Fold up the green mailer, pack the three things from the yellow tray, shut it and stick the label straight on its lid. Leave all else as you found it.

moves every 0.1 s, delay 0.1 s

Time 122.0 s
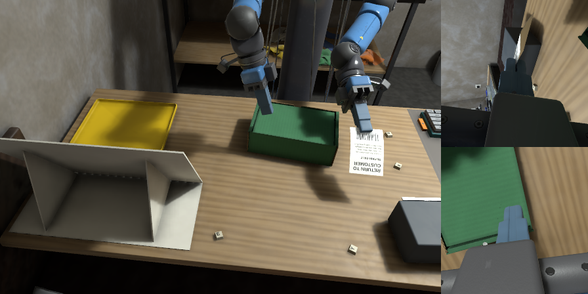C544 R531640423531591474469484406000e521599517 L582637406503530405503595530000e627607527

L466501539491505501500
L467502537492505501500
L469502536494504501500
L470503534494503501500
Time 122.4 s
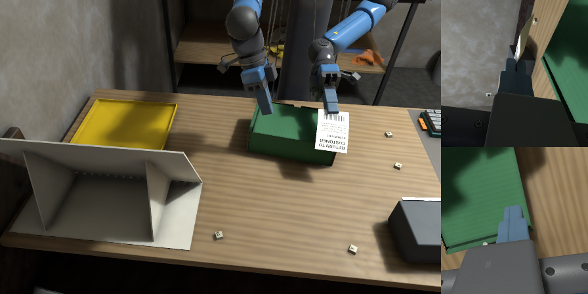C544 R531640423531591474469484406000e521599517 L568637423496518402504598517000e629607530

L471504533495503501500
L474503528496503501500
L480502521497502501500
L488502513498501500500
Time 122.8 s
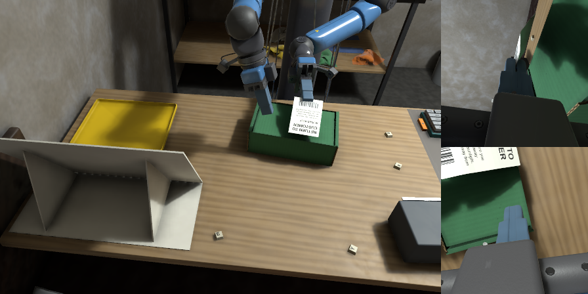C544 R531640423531591474469484406000e521599517 L555639436492510401502599510000e627607529

L495501506
hold
hold
L500506500501499500500
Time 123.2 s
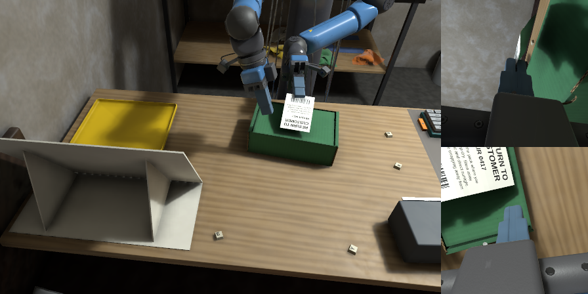C544 R531640423531591474469484406000e521599517 L553639438491509401503600509000e626607529

L500512500502499500500
L500514501505499499500
R501500499 L501514502508500498500
R507501497 L501512503510500497500
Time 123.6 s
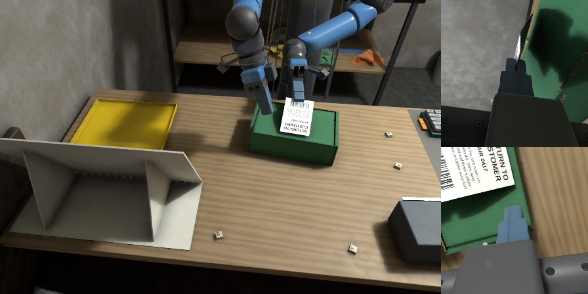C544 R531640423531591474469484406000e521599517 L553643439493513401503599513000e625607529

R514503495 L501510503511500497500
R521505493 L501508502510500497500
R527506490 L501506501509500497500
R529507489 L500503501506500498500
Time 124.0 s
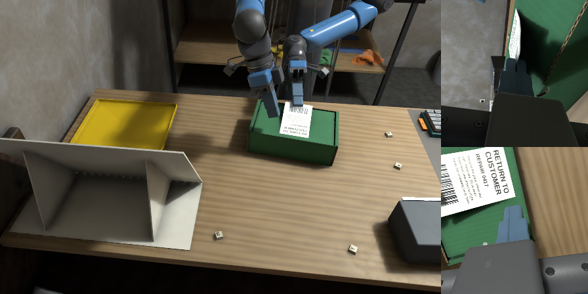C544 R538641420531591474469484406000e524598514 L554648440494530405508595529000e626607529

R528508489 L500501501503500499500
R523510492
R516512495
R509514497
